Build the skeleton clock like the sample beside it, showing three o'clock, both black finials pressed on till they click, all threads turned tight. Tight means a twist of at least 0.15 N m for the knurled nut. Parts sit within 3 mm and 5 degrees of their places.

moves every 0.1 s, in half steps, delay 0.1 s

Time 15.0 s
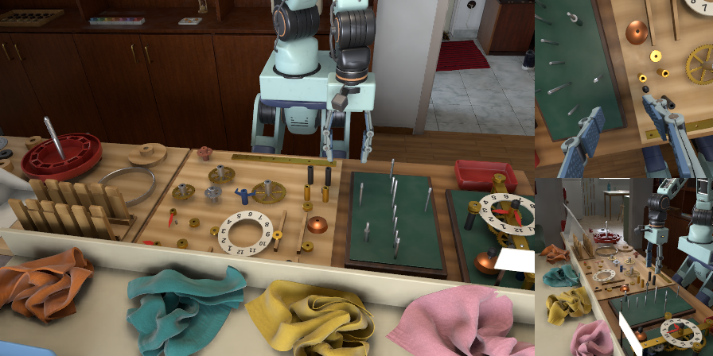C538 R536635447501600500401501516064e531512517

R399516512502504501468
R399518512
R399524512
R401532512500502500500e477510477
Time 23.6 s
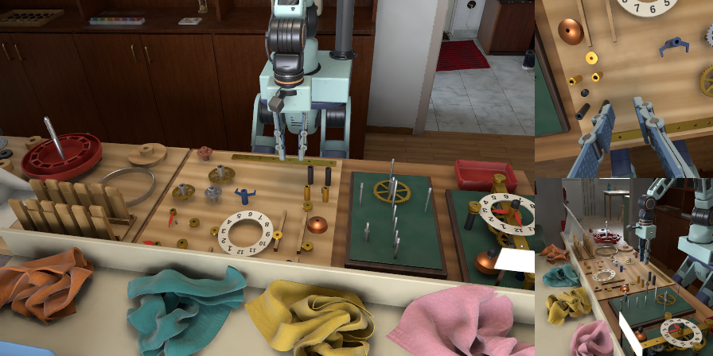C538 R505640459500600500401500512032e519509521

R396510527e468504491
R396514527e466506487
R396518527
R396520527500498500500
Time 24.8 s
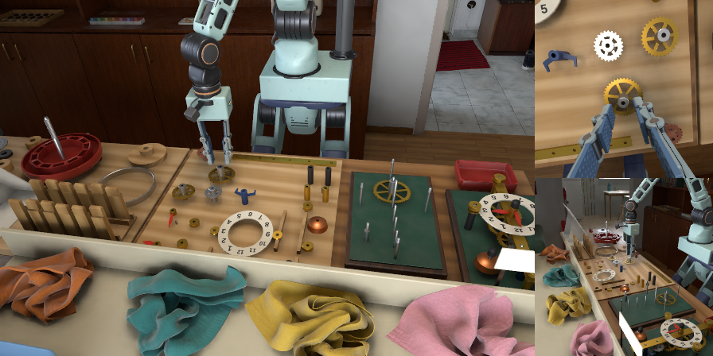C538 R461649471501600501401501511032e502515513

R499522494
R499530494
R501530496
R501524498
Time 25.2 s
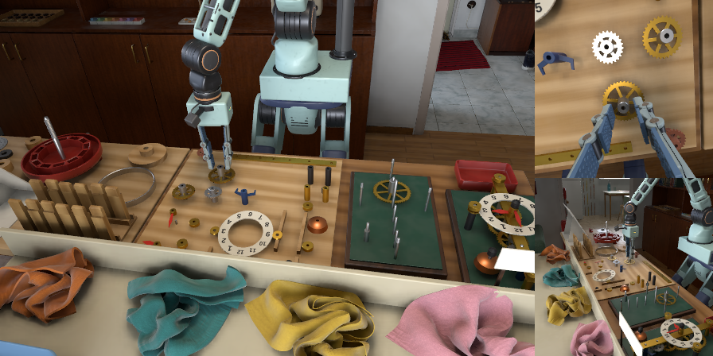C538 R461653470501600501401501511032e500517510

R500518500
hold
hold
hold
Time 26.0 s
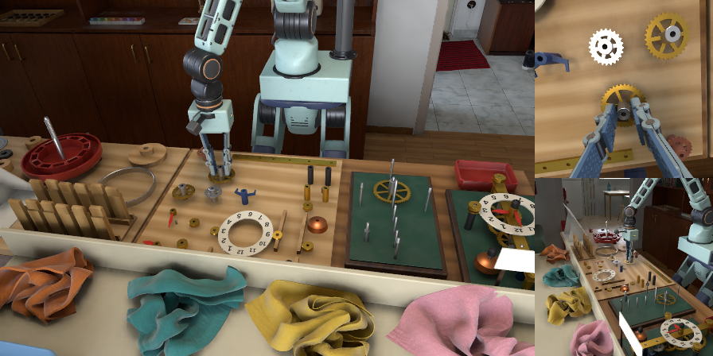C538 R461657470501600501401500511019e499518508

hold
hold
R502490501
R502474501
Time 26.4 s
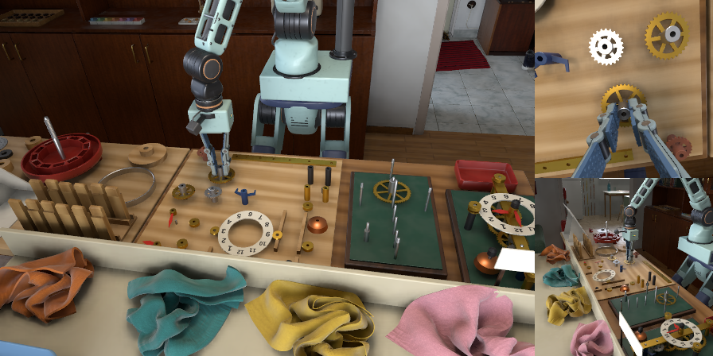C538 R461657470501600501401501511017e499518508

R513456494
R534438484
R560436478
R578444472
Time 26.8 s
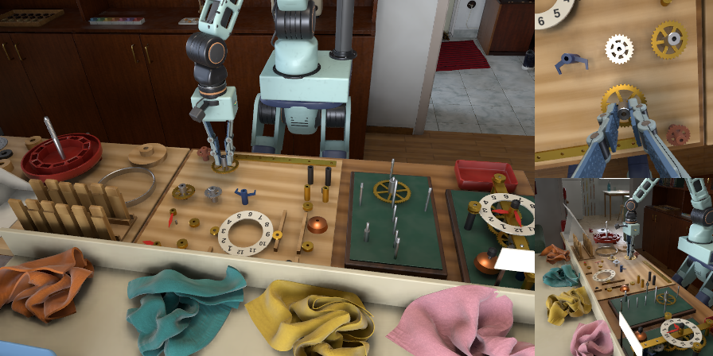C538 R465648468501600500401501511017e504514513

R587458466
R592466462500500500500
R594470463
R595474465
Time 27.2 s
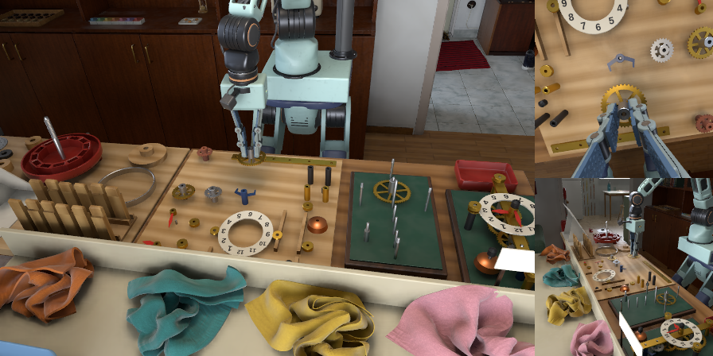C538 R483638461500600501401500511017e513510520

R595478465
R596480463e535502497
R596482463
R597484461
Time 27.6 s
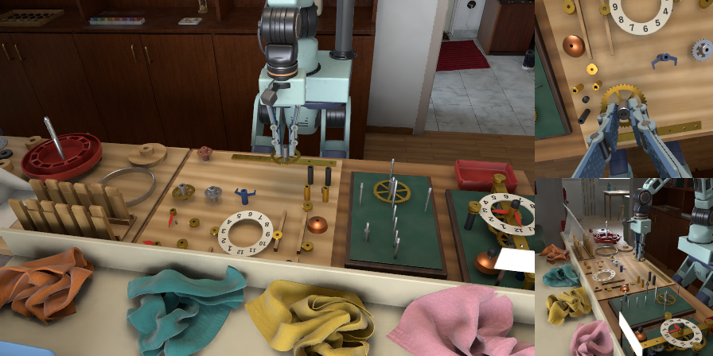C538 R507632452500600501401499511017e520510521

R596488463
R596488463500498500500
R596490463
R596492463
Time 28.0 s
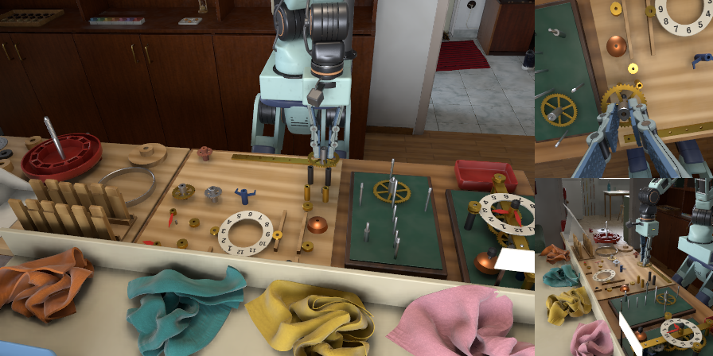C538 R529630444499600501401499510017e528512518

R596496463
R596498463
R596502463
R592506465
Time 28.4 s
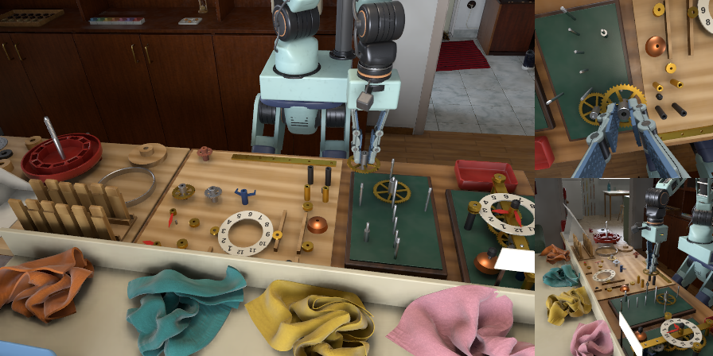C538 R550629436499600501401499510017e536516512

R574512472
R549516480
R527514489
hold
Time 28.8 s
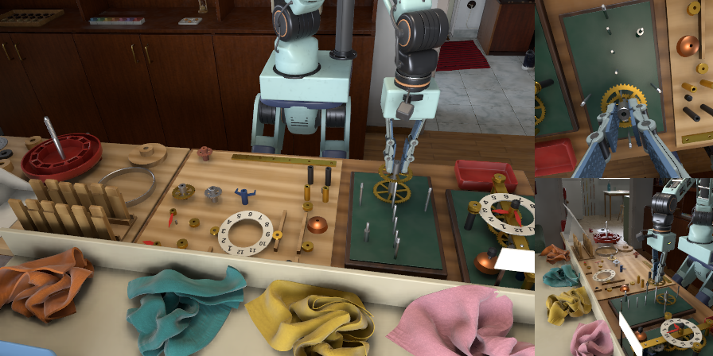C538 R564632430499600501401499510017e543523506

hold
hold
hold
R500504500500498500500
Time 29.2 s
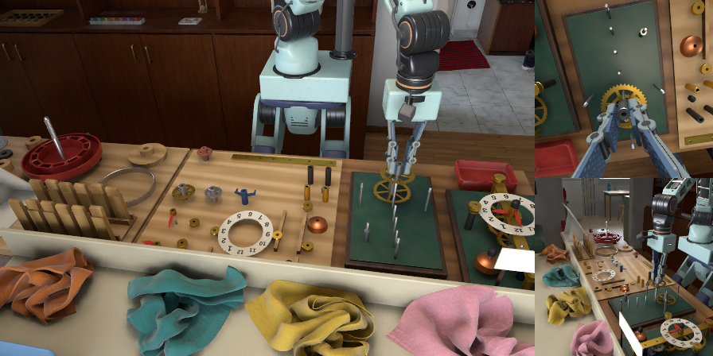C538 R565632430499600501401499510017e544523505

R499510497
R499512497
R500514500
R499526502498500499500
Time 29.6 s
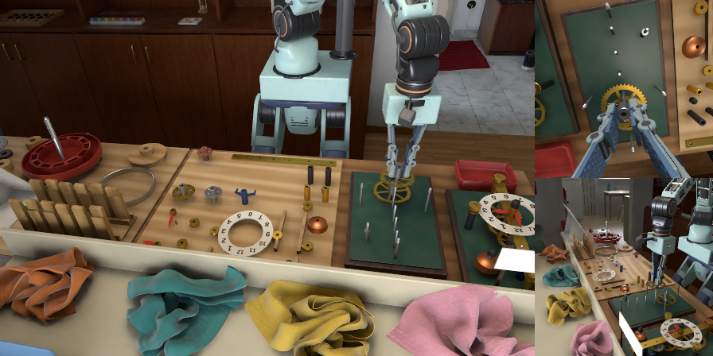C538 R565634430499600501400499509017e544524504

R500538500e511512491
R500546500
R500550500
R500550500
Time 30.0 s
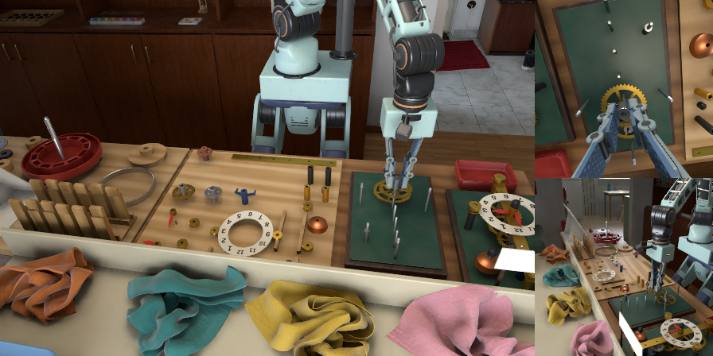C538 R565643430500600501400500509017e546527502

R500550500
R500540500
R500526500
R500512500
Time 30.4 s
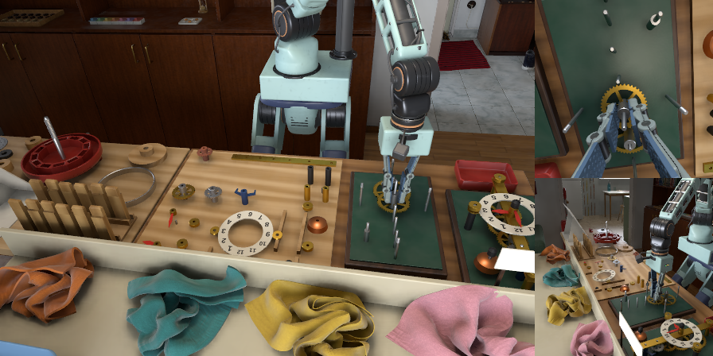C538 R565653430500600501400500509017e547531498

hold
hold
R499502502500500500511
hold
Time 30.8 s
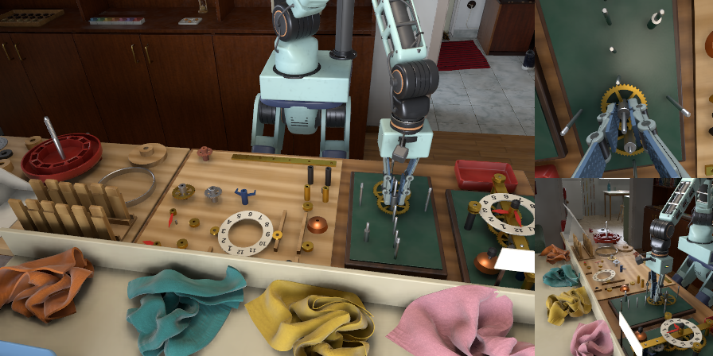C538 R565654430500600500400500509017e547531498

R500500500
hold
R500486500
R500464500
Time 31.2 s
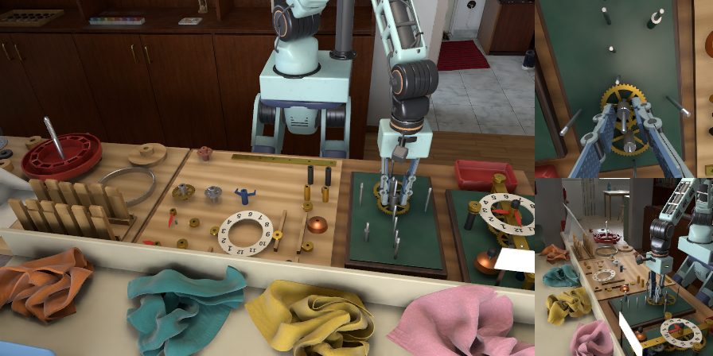C538 R564654430500600500400500509028e547531498

R498436499
R496414499
R472420506
R436446513
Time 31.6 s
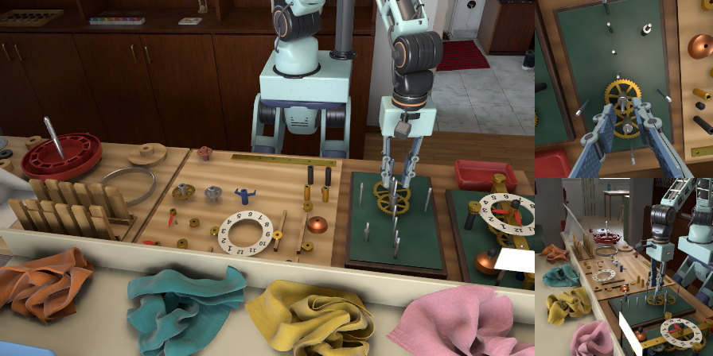C538 R563639430500600500400500509028e545526503

R408472516502500501504
R400486518
R399496519
R400500518
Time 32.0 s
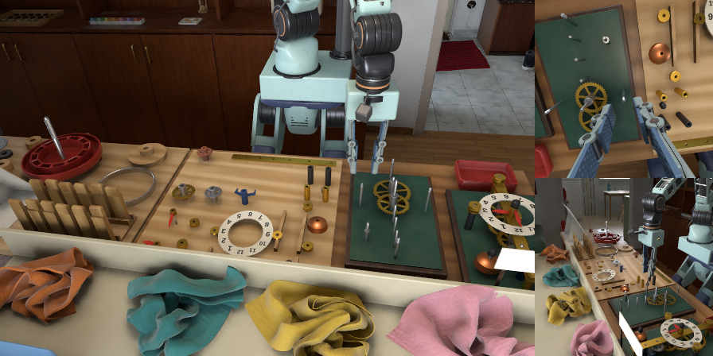C538 R547633433500600500400500509032e536519508

R400500518500502500500
R397502518
R399504519e471494505
R401506519502500501500
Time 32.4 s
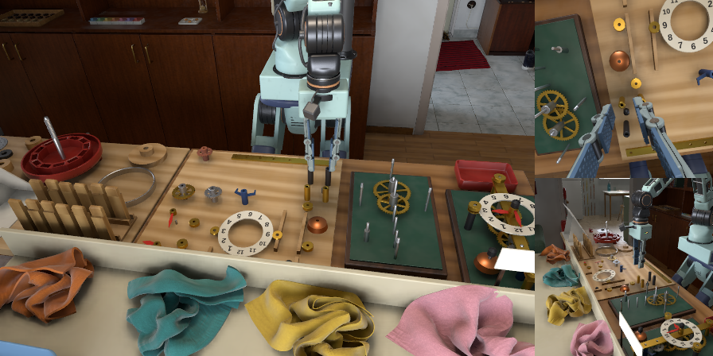C538 R524633437500600500401500510032e527515511

R401506516
R397508518
R400510518
R400510518
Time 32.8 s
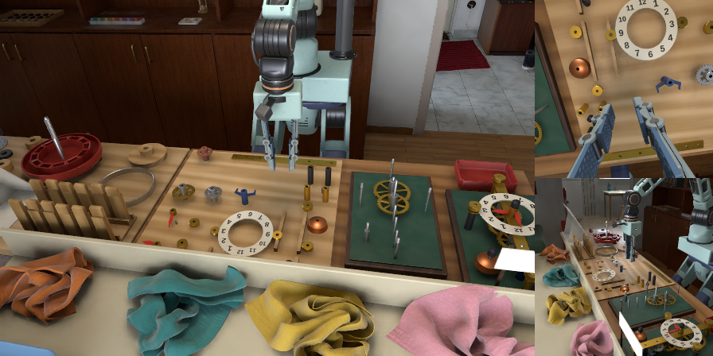C538 R502635441500600500400500510032e520515511

R401512519
R401512519
R399514519
R400516518
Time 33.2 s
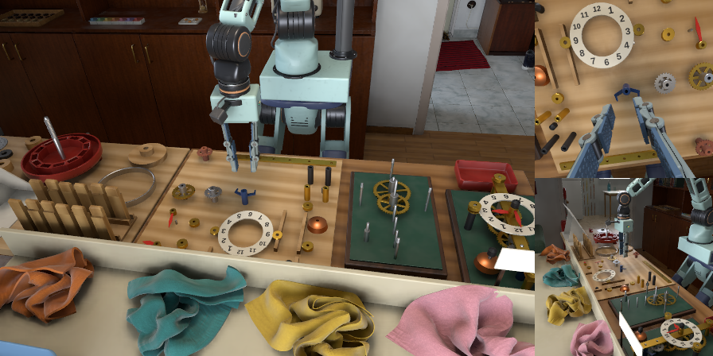C538 R480637445501600501401500510032e511516509

R401518516500502500500
R402520517
R401524519
R404528518
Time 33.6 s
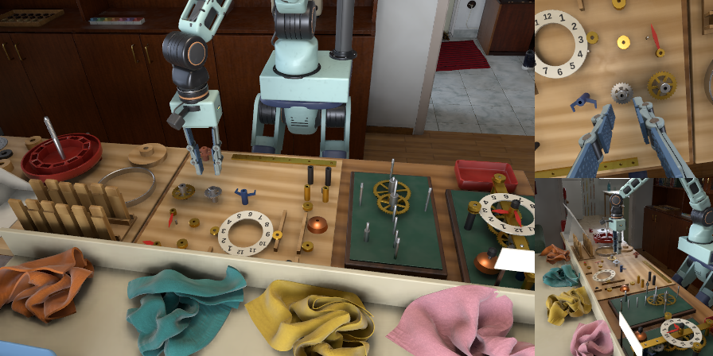C538 R455642450501600501401501511032e500520505

R421532515e461528479
R446534510
R470526506
hold
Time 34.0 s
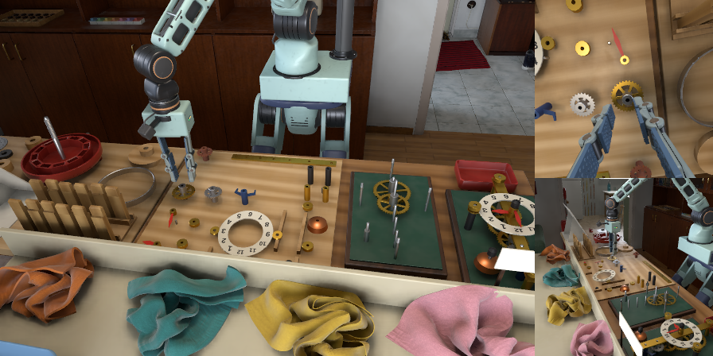C538 R440649452501600501401501511032e491526501

R497500501
hold
hold
R499508494
R498518492
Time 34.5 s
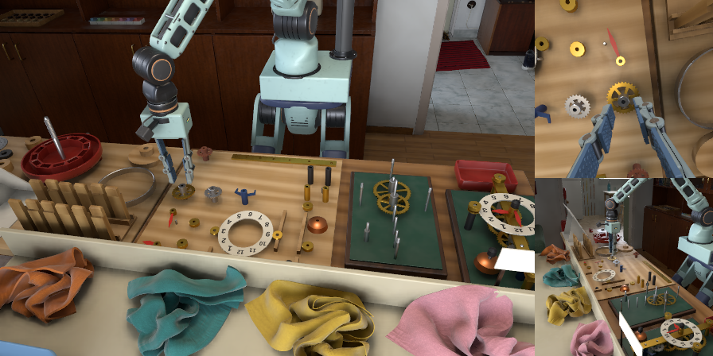C538 R439649453501600500401501511032e490527500

R498526492
R499526497
R500522500
R500516500
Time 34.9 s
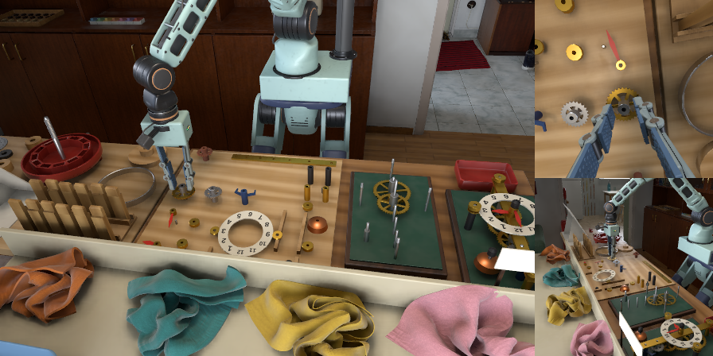C538 R439654451501600501401501511032e488530498

hold
hold
R500500500500500500477
R500500500
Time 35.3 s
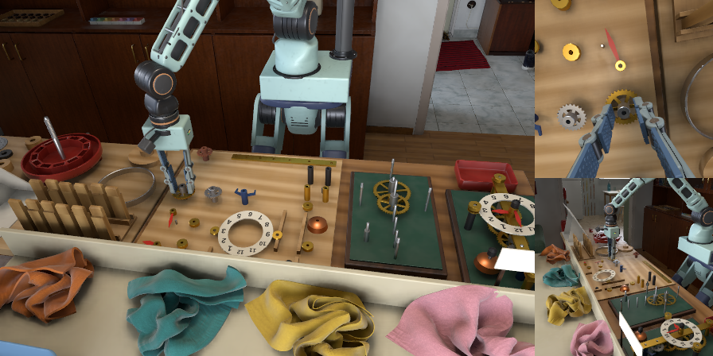C538 R439656451501600501401501511032e488530497

hold
hold
hold
hold
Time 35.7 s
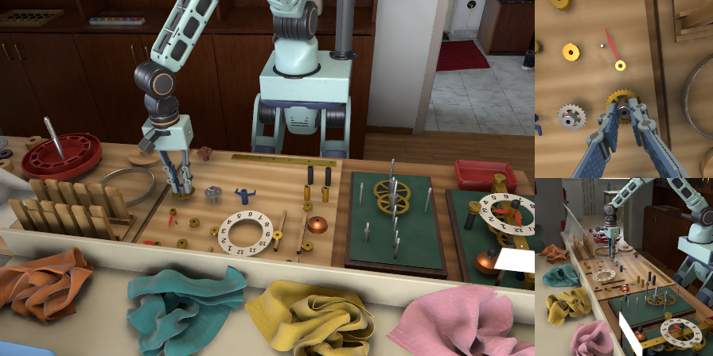C538 R439656451501600501401501511018e488531497

R500496500
R500482500
R503464499
R518444495
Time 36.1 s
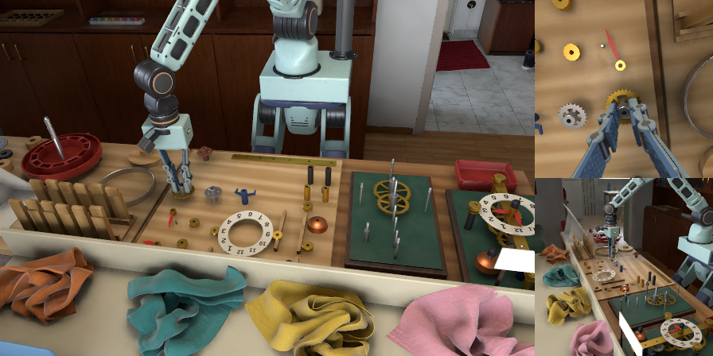C538 R439655451501600501401501511017e488530498

R538434489
R566440484
R584456478502498501500
R593470475
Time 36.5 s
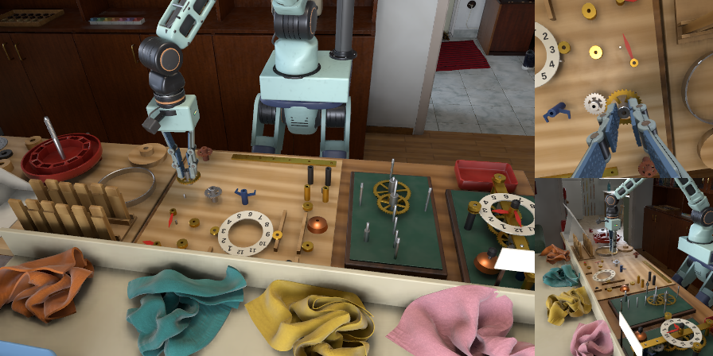C538 R447642449501600500401500511017e495523503

R596476475
R597480473
R599484474498498499500
R599486474
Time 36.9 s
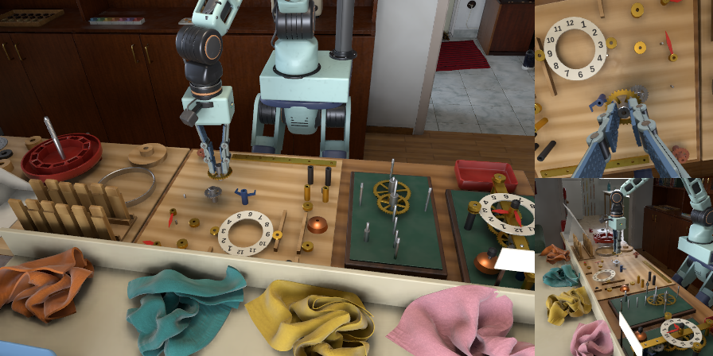C538 R465637444500600501401499510017e506518506

R600486475501498498500
R600488472501498498500e543500500
R600492472
R600494475
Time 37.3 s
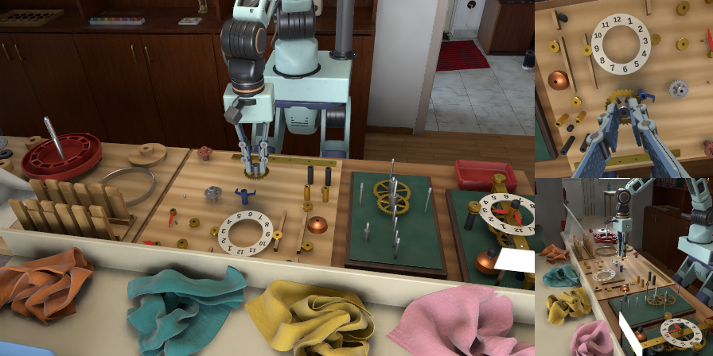C538 R490633438500600501400500508017e515517507

R599492474500498500500
R600494472
R599496474
R599498474498498499500
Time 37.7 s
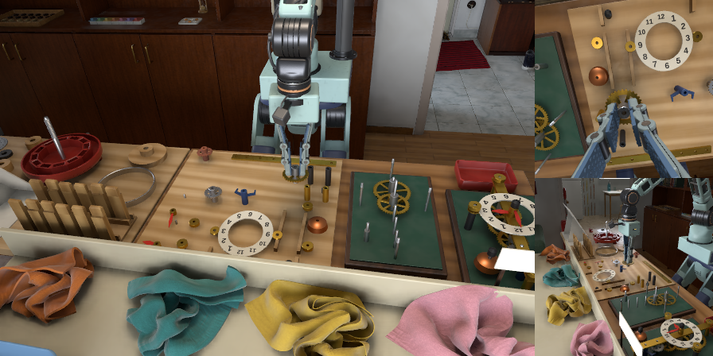C538 R512632432499600501400499507017e524518506

R599498474
R601500473
R599502474501498498500
R600504475
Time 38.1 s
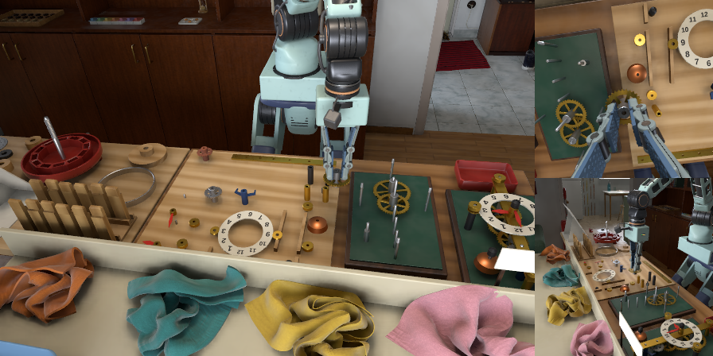C538 R534632426499600501400499507017e532521504

R599508474498498499500
R593514475
R581520479
R552528486
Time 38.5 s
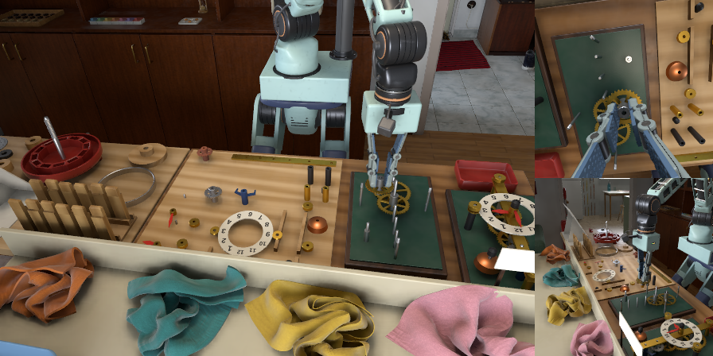C538 R555634421499600501400499505017e541528499

R519530493e519518489
R501518498e511508495
R499506502e501502498
Re498500499
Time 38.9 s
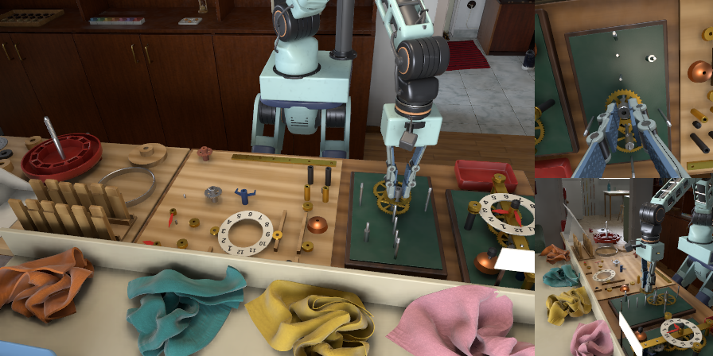C538 R562639419500600501400500505017e545532496

hold
hold
R501502498
R501508496
R499510497
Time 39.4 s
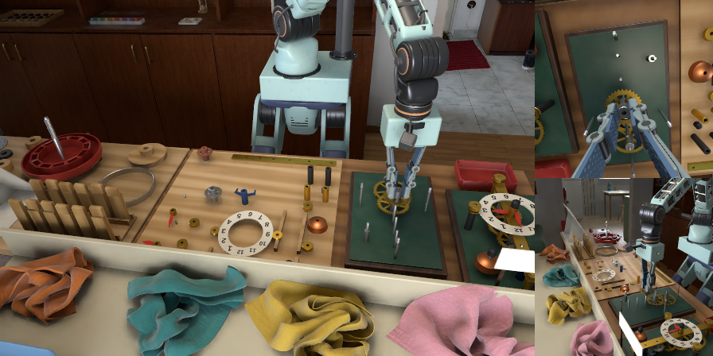C538 R562640419500600500400500505017e545532496

R500512500
R500520500
R500532500
R500540500
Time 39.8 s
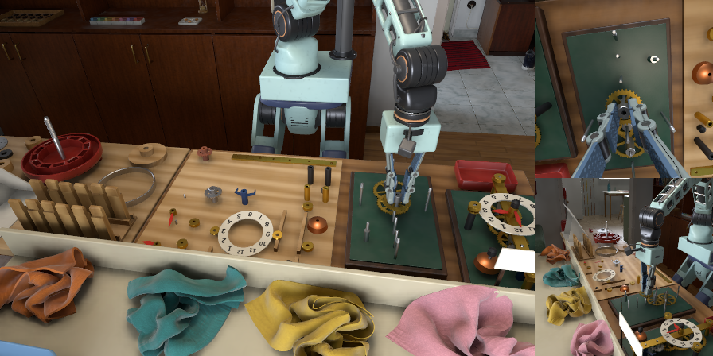C538 R562644418500600501400500505017e545534495

R500540500
R500534500
R500524500
R500510500
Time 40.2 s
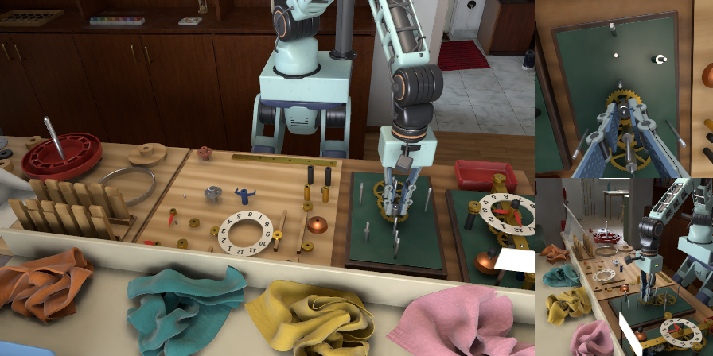C538 R562652418500600501400500505017e546537492

hold
hold
R500500500502498501511
hold
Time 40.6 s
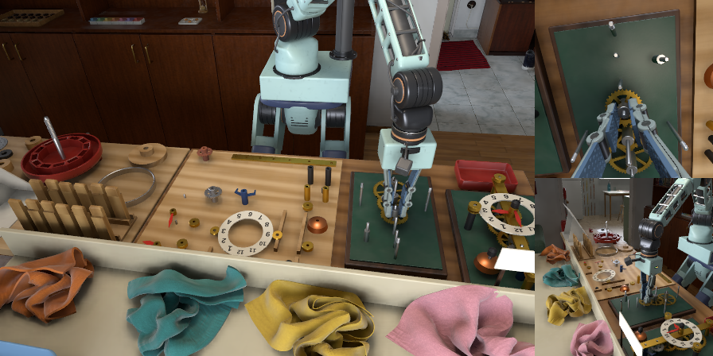C538 R562653418500600501400500505018e546538492

R500502500500500500500
hold
R500486500
R500462500
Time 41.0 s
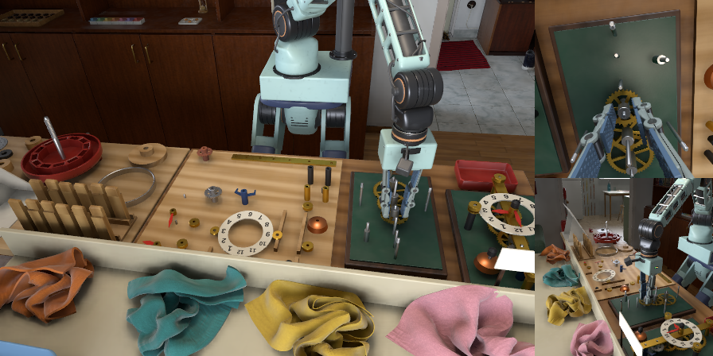C538 R562653418500600501400500505028e546538492

R480448506
R441450516
R412462524500500500504
R403476527
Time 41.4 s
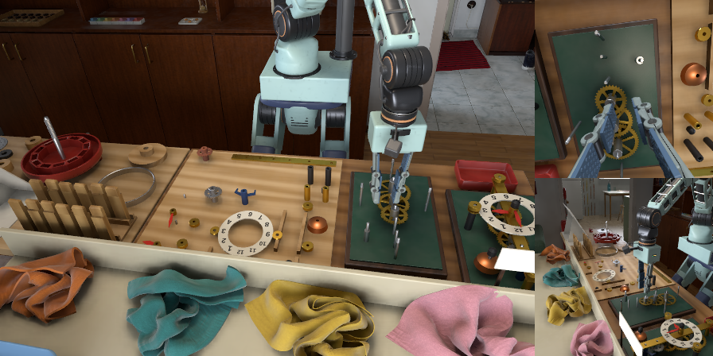C538 R557643420500600500400500505028e543532496

R400488528
R398492528
R396494530502498501500
R398498528
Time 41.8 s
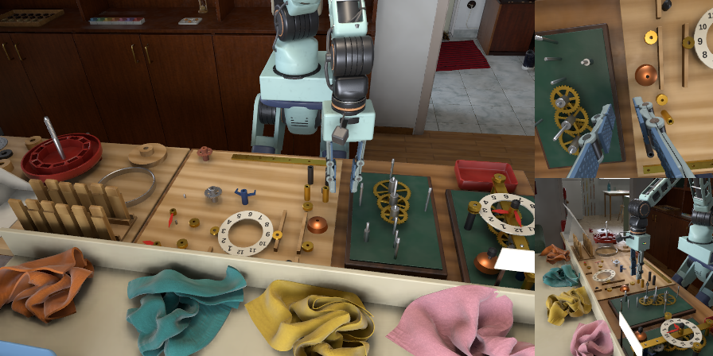C538 R532639427500600500400500504032e532524501

R399502527
R398502528
R398502528e464490507
R396506530e466494504
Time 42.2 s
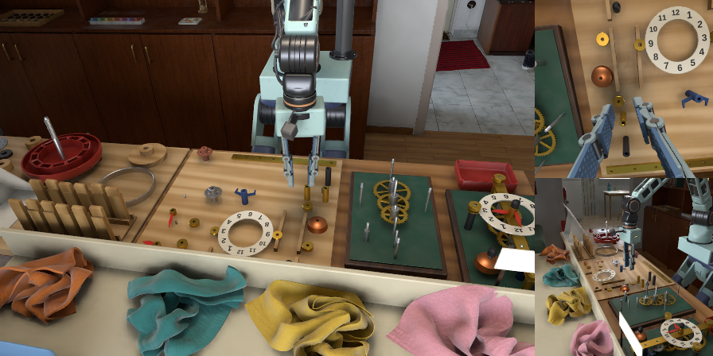C538 R509640433500600500400500504032e522520504

R399508529500498500500e463496502
R398508528
R400508528
R399512529
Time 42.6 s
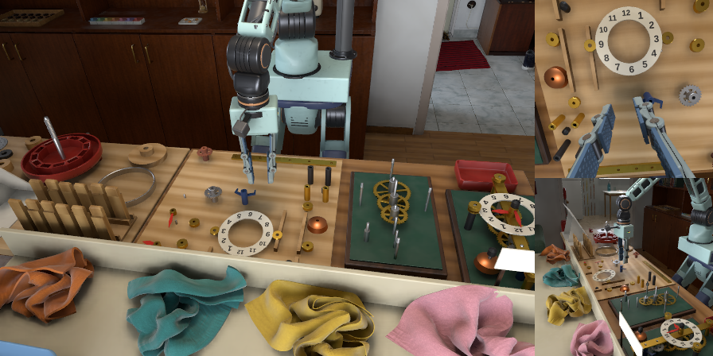C538 R489641439500600500400500503032e514519504

R399516529
R401520526
R414526522
R439528517500498500500
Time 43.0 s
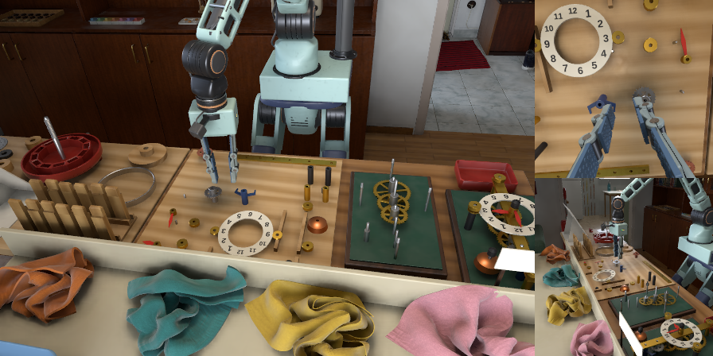C538 R465645445501600500400501503032e504520503

R466522511
R488510504
hold
hold
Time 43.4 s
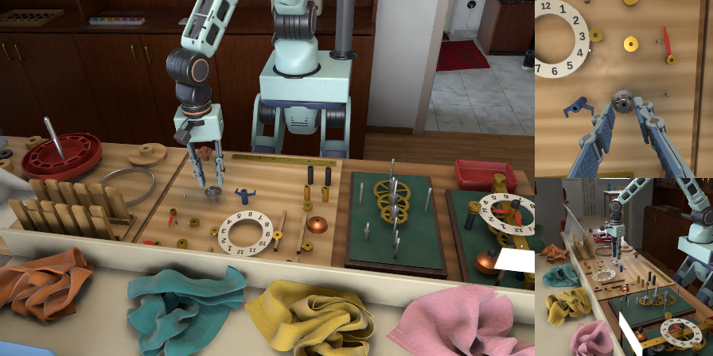C538 R458649447501600500400501502032e498523502

hold
R498514499502502501500
R498526499
R500528500
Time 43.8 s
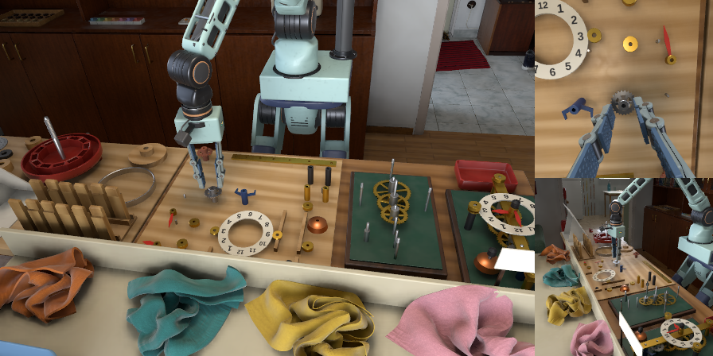C538 R458651447500600501400500503032e498524501

R499518502
R500510500
hold
hold
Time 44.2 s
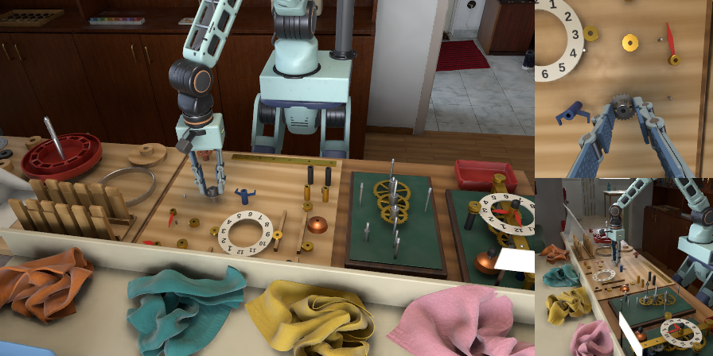C538 R458655447500600501400500503032e497526499

R500500500500500500477
hold
hold
hold
hold
